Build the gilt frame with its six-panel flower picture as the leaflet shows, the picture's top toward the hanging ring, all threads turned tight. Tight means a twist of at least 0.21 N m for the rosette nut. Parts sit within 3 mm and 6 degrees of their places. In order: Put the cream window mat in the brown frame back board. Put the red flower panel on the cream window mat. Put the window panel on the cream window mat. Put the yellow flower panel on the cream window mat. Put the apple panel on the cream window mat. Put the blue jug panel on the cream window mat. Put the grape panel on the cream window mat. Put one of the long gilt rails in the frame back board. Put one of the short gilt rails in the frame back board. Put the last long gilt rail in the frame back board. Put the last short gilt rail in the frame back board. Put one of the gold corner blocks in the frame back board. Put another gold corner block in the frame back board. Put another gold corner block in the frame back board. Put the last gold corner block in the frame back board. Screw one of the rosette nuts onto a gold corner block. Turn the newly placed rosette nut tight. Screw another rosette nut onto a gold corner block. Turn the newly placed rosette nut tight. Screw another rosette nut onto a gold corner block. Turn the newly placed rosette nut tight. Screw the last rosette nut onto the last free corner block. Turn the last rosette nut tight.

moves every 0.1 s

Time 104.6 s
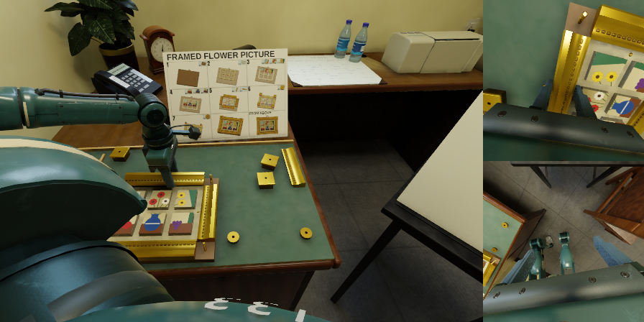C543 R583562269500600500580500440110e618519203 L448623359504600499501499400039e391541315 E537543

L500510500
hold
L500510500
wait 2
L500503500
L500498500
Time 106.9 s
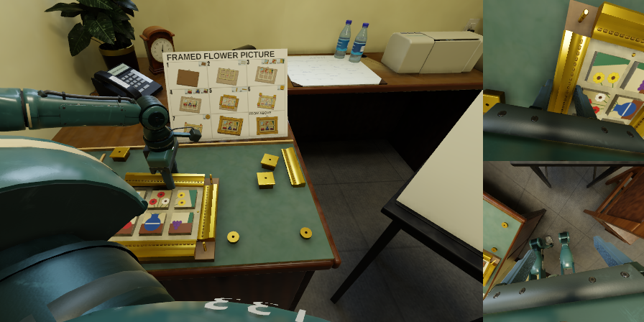C543 R583562269500600500580500440110e618519203 L448624359504600499501499400039e392542316 E537543

L500493501
hold
hold
L500500500
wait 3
L500501499
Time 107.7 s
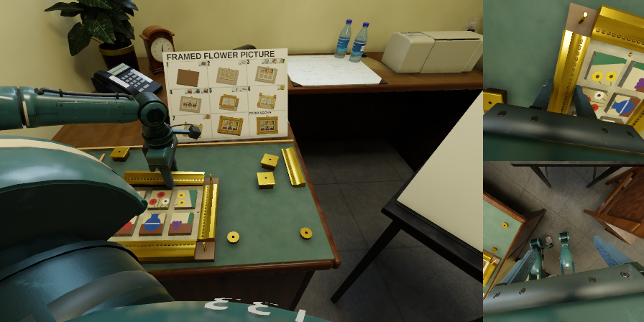C543 R583562269500600500580500440110e618519203 L448623359504600499501499400039e391541315 E537543

hold
hold
hold
L500500500500500498500
L500501500501500497500
L499502500
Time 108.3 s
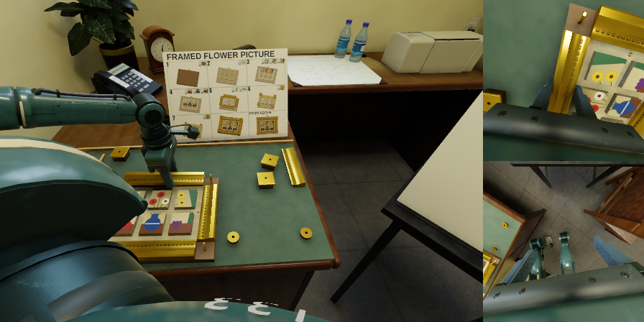C543 R583562269500600500580500440110e618519203 L448623359506600500501500400039e391541314 E537543

L500504499500500499500
L500506500
L500508500
L500507500
L500506500
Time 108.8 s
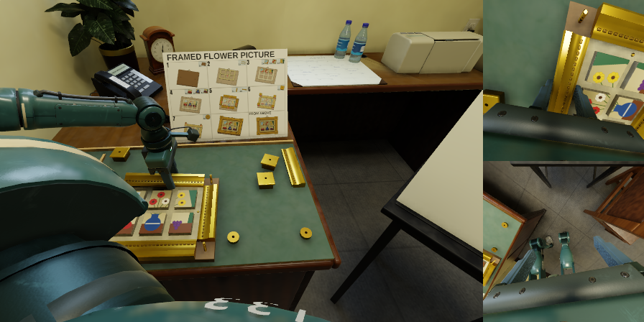C543 R583563269500600500580500440110e618519203 L448625359507600500502500400039e391541315 E537543

hold
hold
L500500500
L500494500
L500493500
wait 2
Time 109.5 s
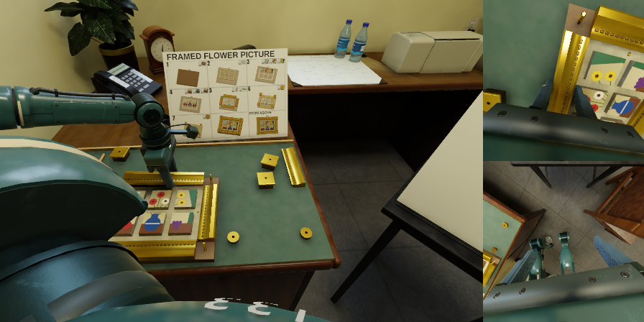C543 R583562269500600500580500440110e618519203 L448623359507600499501499400039e390540314 E537543

hold
L501500500500500499500
L501501500500500497500
L500503500
L499504500
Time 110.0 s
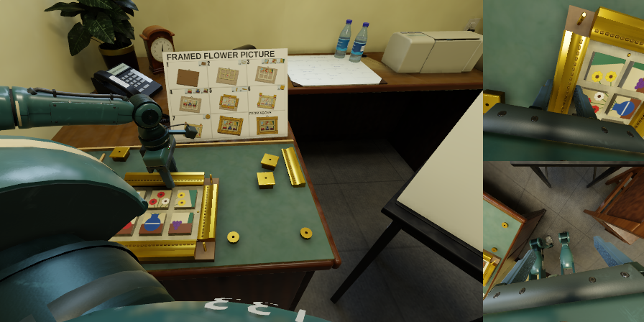C543 R583562269500600500580500440110e618519203 L448623359510600499502499400039e390540313 E537543

L500507500
L500508499
L500507499
L500506499
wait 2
L500500500
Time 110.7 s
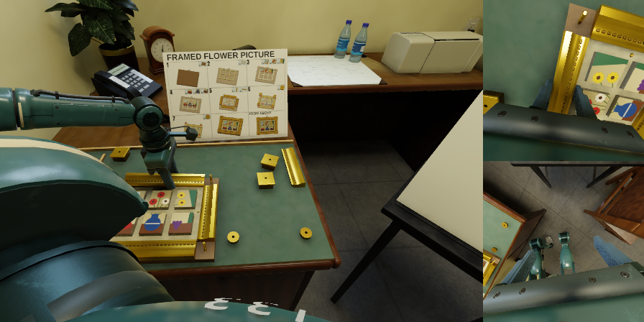C543 R583563269500600500580500440110e618519203 L448625359509600500502500400039e390541314 E537543

L500494499
L500493500
L500495500
hold
hold
L500500500500500498500
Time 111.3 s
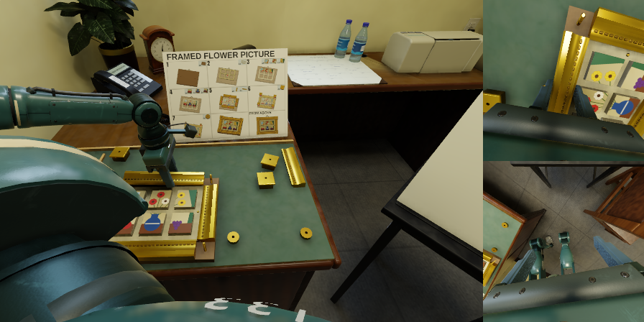C543 R583562269500600500580500440110e618519203 L448623359510600499502499400039e390540313 E537543

L499500501501500496500
hold
hold
hold
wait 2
L500502500
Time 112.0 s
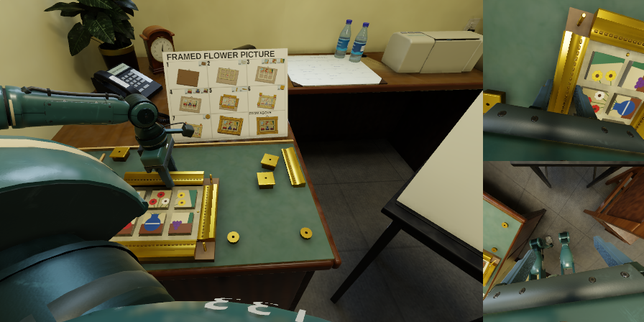C543 R583562269500600500580500440110e618519203 L448623359513599500502500400039e389539312 E537543

L500504500
L500507499
L500509499
L500510499
hold
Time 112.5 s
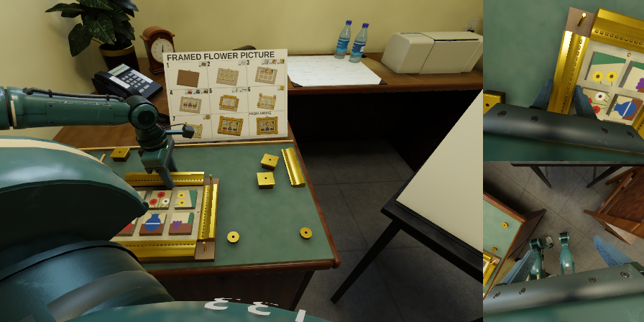C543 R583563269500600500580500440110e618519203 L448623360513599501501501400039e389539313 E537543

hold
L500504499
L500498499
L500497499
hold
hold
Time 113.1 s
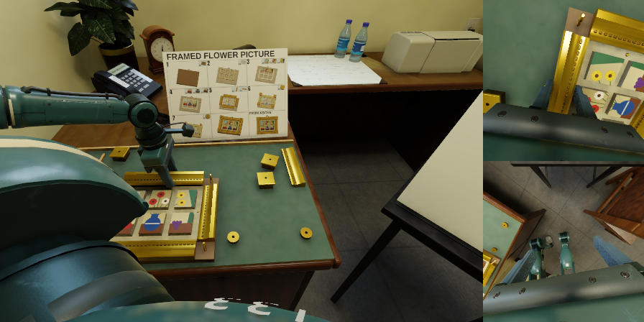C543 R583562269500600500580500440110e618519203 L448623359513599500502500400039e389539312 E537543

hold
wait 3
L500500499
L500500499499499500500
hold
L500500500500500500500
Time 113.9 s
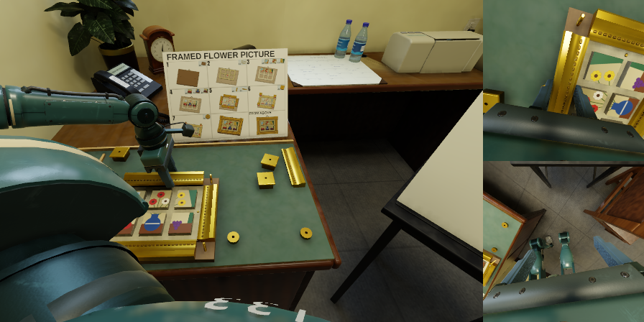C543 R583562269500600500580500440110e618519203 L448623359513599499502499400039e389539312 E537543

hold
hold
L500501500
hold
L500502500
L500504500
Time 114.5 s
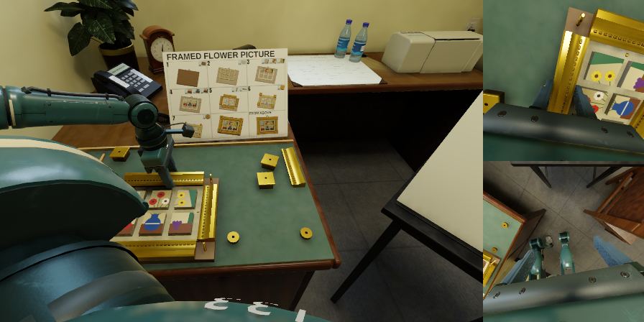C543 R583562269500600500580500440110e618519203 L448623359513599500502500400039e389539312 E537543

L500507500
L500508500
L501506500
L501502500
hold
hold
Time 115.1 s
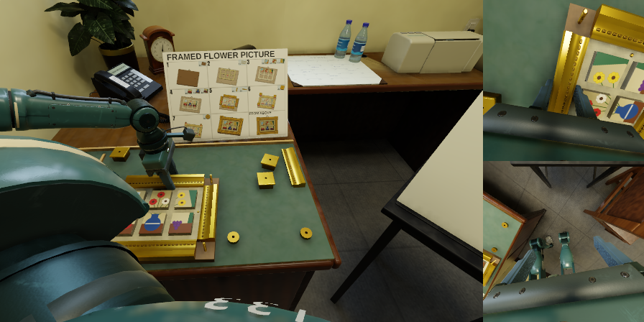C543 R583562269500600500580500440110e618519203 L448626359513599500502500400039e390540313 E537543

L500502500500500500510
L500502500500500500507
hold
hold
hold
hold
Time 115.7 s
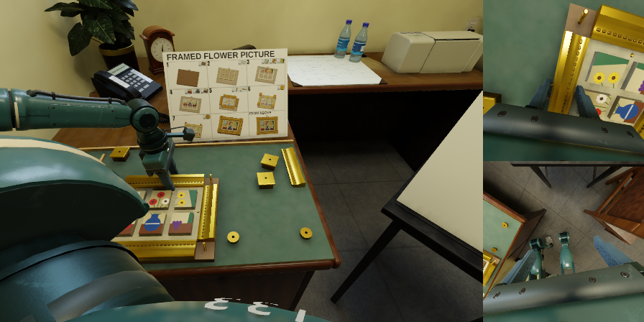C543 R583562269500600500580500440110e618519203 L448626359513599500502499400046e390540313 E537543

L500491500
L502480500501502500508
L511472502501508499500
L523472504501515500500
L538483507501521500500
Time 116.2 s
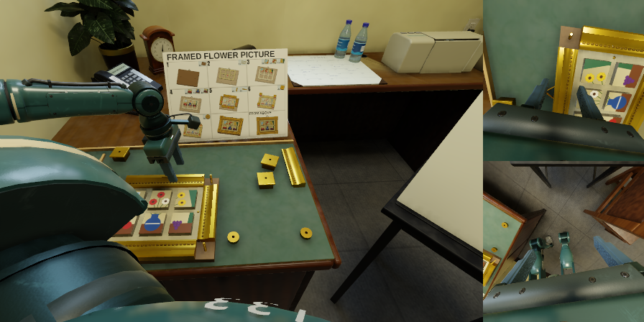C543 R583562269500600500580500440110e618519203 L455615360513599499487501401054e390540313 E537543

L548494509502524501500
L552500509502525501500
L553500509502524501500e537517534
L553500509502524501500
L552500510503525501500
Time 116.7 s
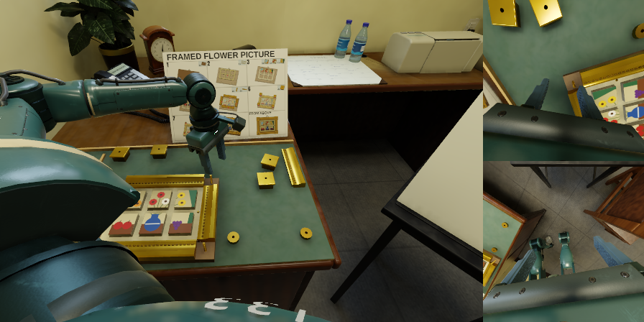C543 R583562269500600500580500440110e618519203 L482614364511599498446504416054e407549330 E537543

L552501509502525501500
L552500510502524501500
L553500510502524502500
L552501509502525502500
L552501509502525502500
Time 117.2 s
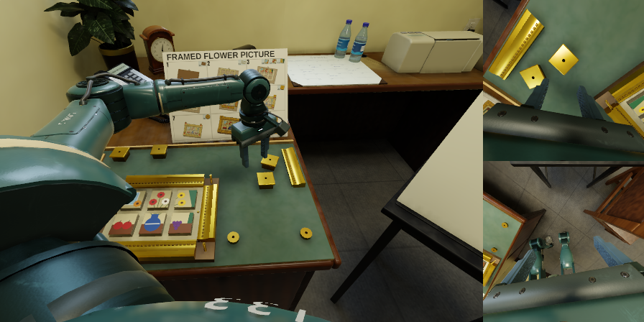C543 R583562269500600500580500440110e618519203 L509614369506600497414504448054e433555341 E537543

L552501509502524502500
L552500510502524502500
L550501509502524502500e558495502
L543504508502521502500e552496498
L534508506502517502500
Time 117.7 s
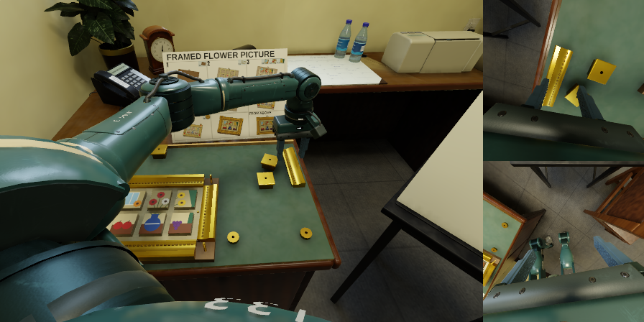C543 R583562269500600500580500440110e618519203 L533615374501600499401501487054e462555343 E537543

L520513504502511501500
L508514502501506500500
L501510501
hold
hold
hold
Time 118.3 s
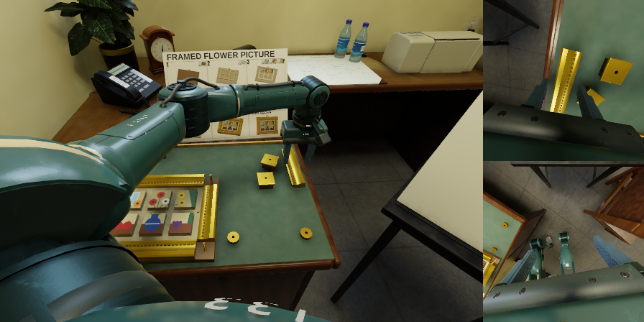C543 R583562269500600500580500440110e618519203 L537620374500600500400500495054e469557341 E537543

L498510501
L497520502
L498524501
L500519500
L501511500
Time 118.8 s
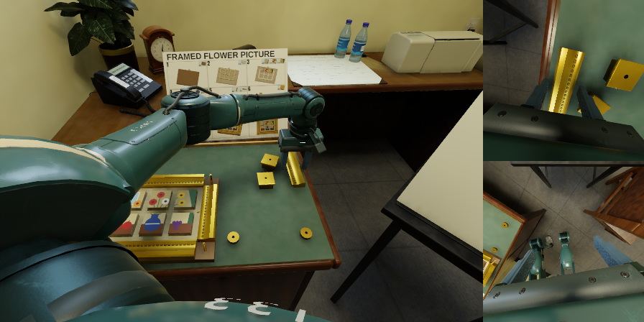C543 R583562269500600500580500440110e618519203 L537628375500600500400500495054e470561340 E537543

hold
hold
L500500500500499499460
L499500500500499499460
L499500500500500500460
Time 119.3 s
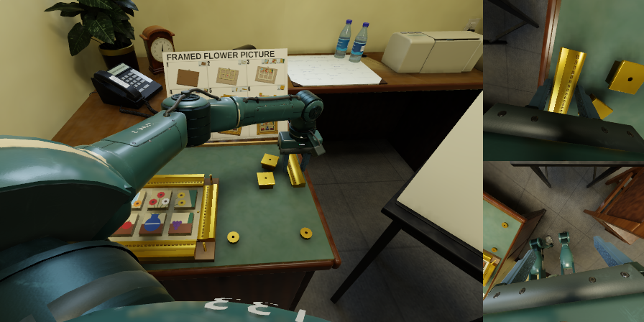C543 R583562269500600500580500440110e618519203 L536629375501600500400501494042e470562340 E537543

L500499500500500500460
L501500500500500500490
L501500500500500500490
L500500500500500500490
hold
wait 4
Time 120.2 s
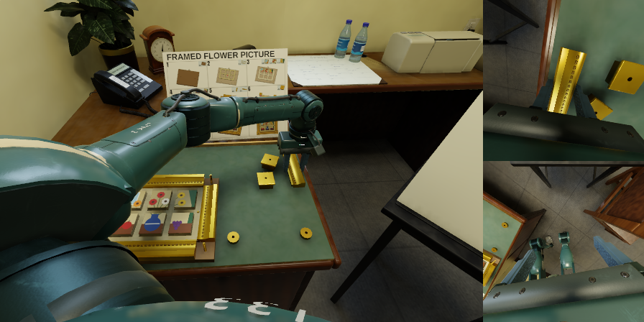C543 R583562269500600500580500440110e618519203 L536629375501600500400501494039e470562340 E537543

L500489500
L500478500500499500500
L496466499500490500500
L488463496500479500500
L473469492500471500500e464486508
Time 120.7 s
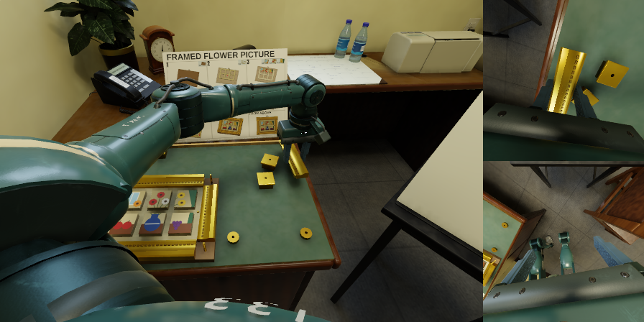C543 R583562269500600500580500440110e618519203 L534617374501600500402501480039e465557342 E537543

L459483488500468500500e451490506
L450493485500466500500e443498501
L447499484499465500500e444499497
L446501484499465500500
L447501484499465500500
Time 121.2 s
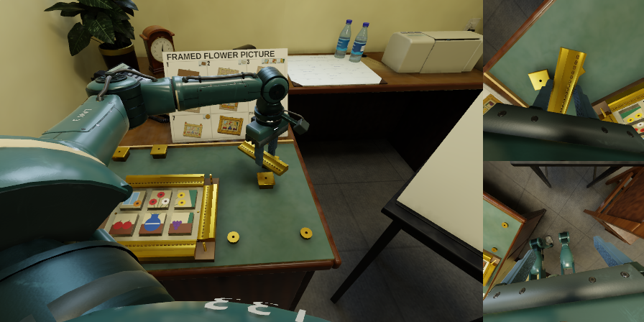C543 R583562269500600500580500440110e618519203 L510612367502600501431502428039e437554342 E537543

L447500483499465500500
L447500484499465500500
L446500484499465501500
L447500484499465501500
L447500483499466500500
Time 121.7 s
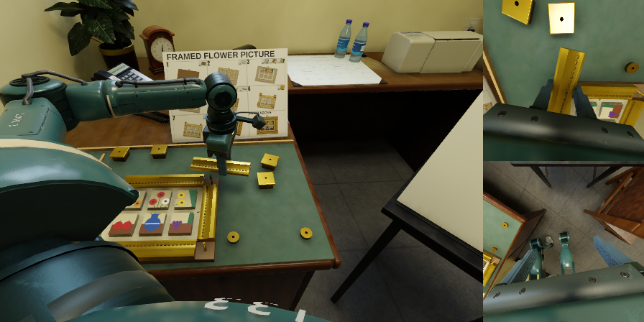C543 R583562269500600500580500440110e618519203 L483612359501600501487501401039e411550332 E537543

L447501483500466500500
L447500484500465500500
L448500484499465500500
L448500484499465500500
L447500484499466500500
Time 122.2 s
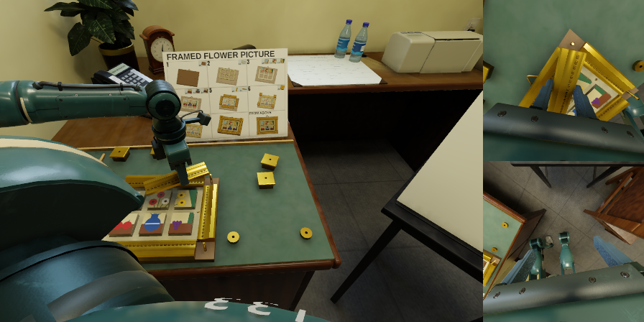C543 R583562269500600500580500440110e618519203 L455612350502600500548500412039e390540314 E537543

L447499484499466500500e475478457
L448499483499466500500e477480454
L448499483500465500500e483481456
L448500484500465500500e486481456
L448501484499466501500e490483459
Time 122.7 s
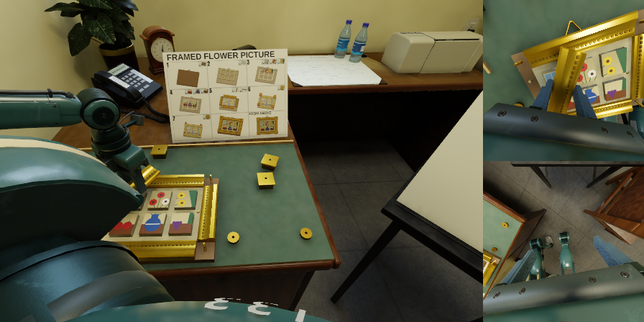C543 R583563269500600500580500440110e618519203 L428613342502600500590498457039e379530290 E537543

L450503485499467501500
L461511488499472501500
L475521492499478500500
L488523496500487500500
L496517499
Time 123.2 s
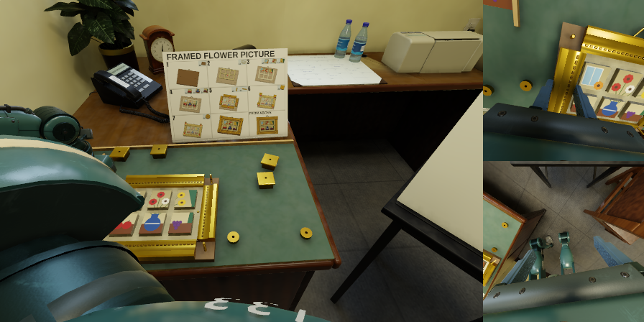C543 R583562269500600500580500440110e618519203 L411619337502600499600498501039e378525281 E537543

L499509500
L500503500
hold
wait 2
L500500499499499500500
L500501498498498500500
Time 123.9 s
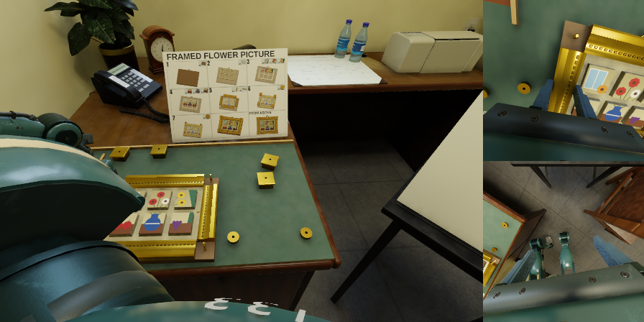C543 R583562269500600500580500440110e618519203 L411622337501600499600499501039e378526282 E537543

hold
L500500499
hold
hold
L499501500
L499502500
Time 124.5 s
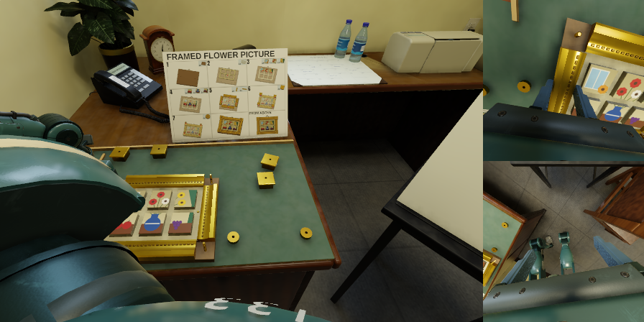C543 R583562269500600500580500440110e618519203 L410622336501600498600499503039e378526283 E537543

L499503500
L500504500
L500506500
L500508500
L500506500
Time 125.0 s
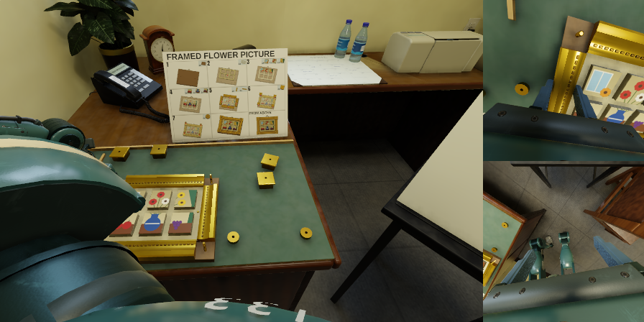C543 R583562269500600500580500440110e618519203 L410625336501600498600499503039e378526284 E537543

hold
L500501500500500501500
hold
L500501500500500500500
hold
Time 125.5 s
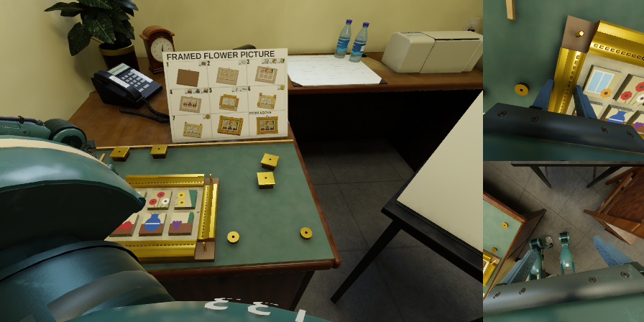C543 R583562269500600500580500440110e618519203 L410625336501600497600499503039e378527285 E537543

hold
L500501500500500500510
L500501500500500500507
hold
L500500500
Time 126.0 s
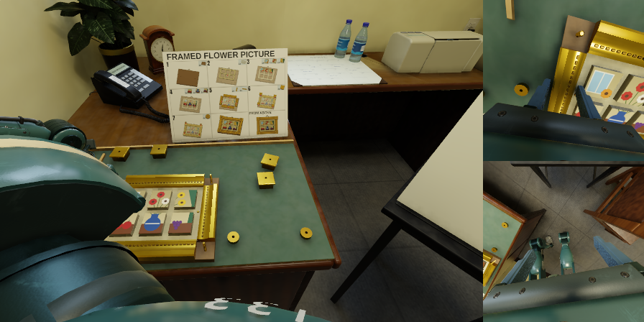C543 R583562269500600500580500440110e618519203 L410625336501600497600499503049e378527285 E537543

hold
hold
hold
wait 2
L500489500
L502478501500500500516e498499489
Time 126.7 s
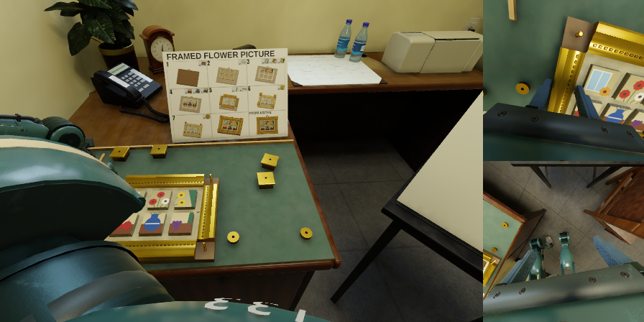C543 R583562269500600500580500440110e618519203 L410622336501600497600499503046e378526284 E537543

L511473504500501500500
L523475510500503500500
L537485516500505500500
L546494520500505500500
L550500521501505500500
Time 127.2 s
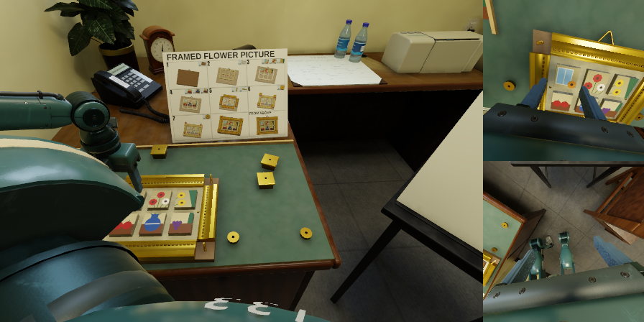C543 R583562269500600500580500440110e618519203 L427614343501600497600499496062e379529290 E537543

L551501521501505500500
L551501521501506500500
L551501522500505500500
L550500522500505500500
L550500521501505500500
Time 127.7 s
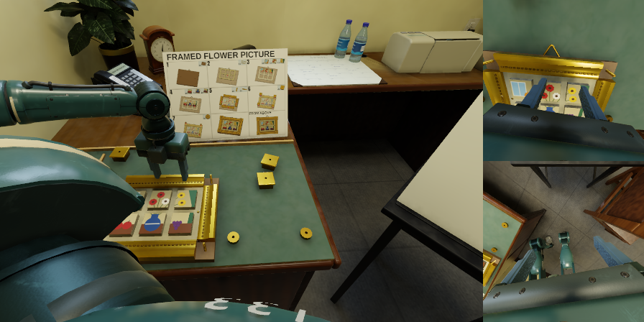C543 R583562269500600500580500440110e618519203 L453614354500600498599500487062e390540313 E537543

L550500521501505500500
L551501521501505499500
L551501522500506499500e540515534
L550500521500506500500e543514531
L551499522501505500500e545512528
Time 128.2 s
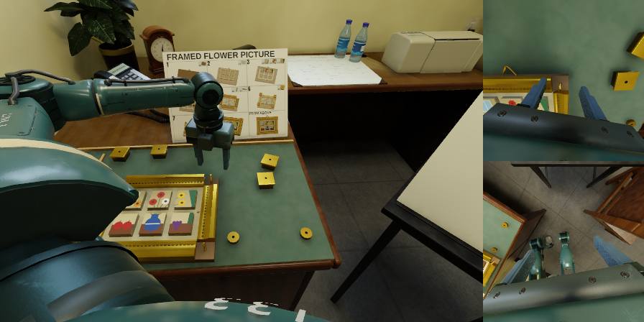C543 R583562269500600500580500440110e618519203 L480614365500600498597500477062e410550331 E537543

L550501520501505500500
L550500521501505500500
L550500521501505500500
L550501521501505500500
L549501520501505499500
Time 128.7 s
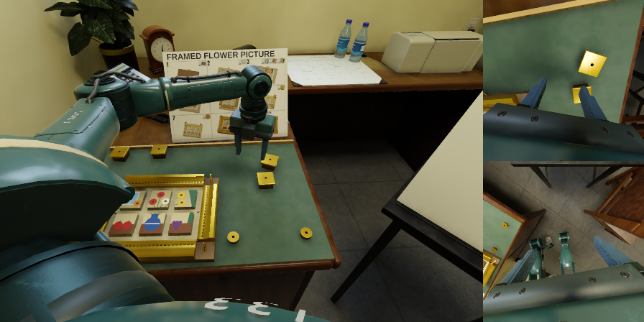C543 R583562269500600500580500440110e618519203 L506614376499600499595500468062e435555342 E537543

L544501518501505499500
L536501515501504500500
L523505510
L511510506500501500500
L503509503
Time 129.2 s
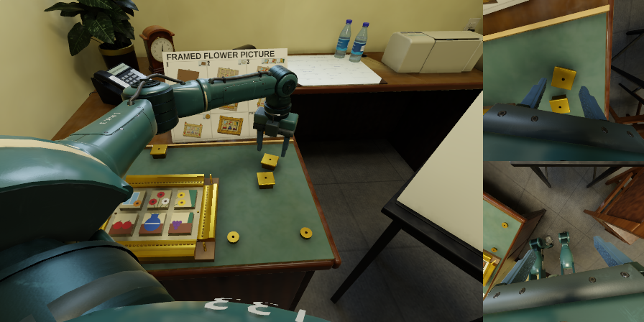C543 R583562269500600500580500440110e618519203 L519617381499600499593500464062e454557343 E537543

hold
hold
hold
L499509500501500499500
L498518500501500498500
L498521500
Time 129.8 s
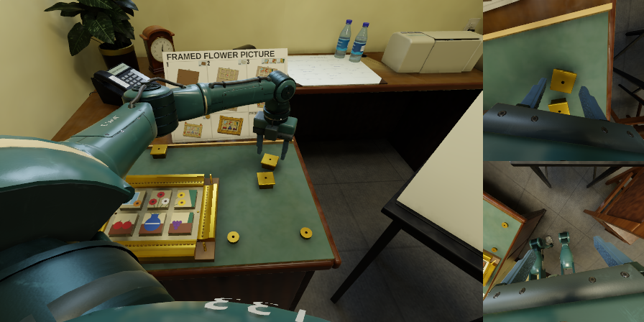C543 R583562269500600500580500440110e618519203 L519621381501600501593499464062e453559343 E537543

L499517500e501504499
L501510500
L500504500
hold
L500500500500500500460
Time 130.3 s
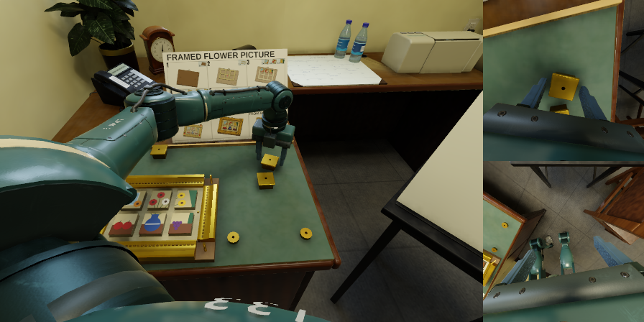C543 R583563269500600500580500440110e618519203 L519626381501600501593499464062e454560343 E537543

L500500500500500500460
L500500500500500500460
L500500500500500500460
L500500500500500500490
L500500500500500500490
L500500500500500500490
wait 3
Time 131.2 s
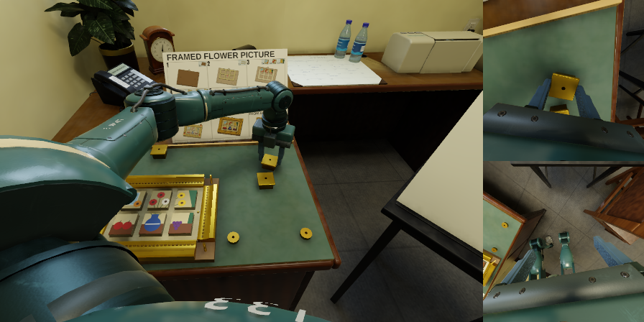C543 R583563269500600500580500440110e618519203 L519626381501600501593499464047e454560343 E537543

L500488500
L499476500
L494464498500496500500
L486462493500493500500
L472471485500490500500
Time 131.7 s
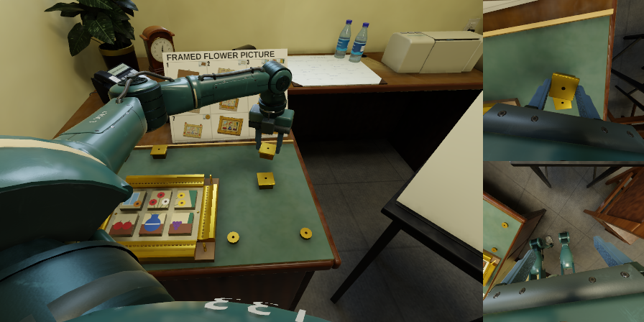C543 R583563269500600500580500440110e618519203 L515611379502600501595499470047e449556343 E537543

L460485478499489500500e451491495
L452496474499489500500
L450498474499489500500
L450500473499488500500
L451501473499488501500
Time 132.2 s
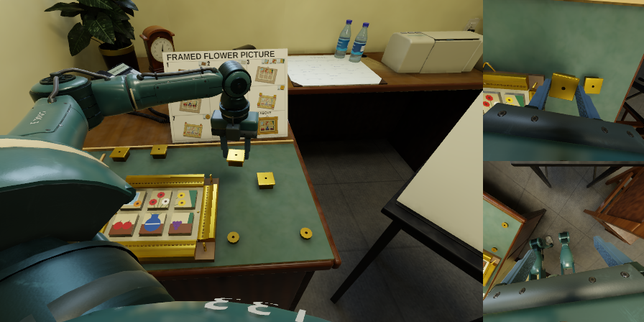C543 R583563269500600500580500440110e618519203 L490609366502600501599498490047e422552338 E537543

L456501476499490501500
L462501479499492500500
L473505486499494500500
L484508492499496500500
L494507496
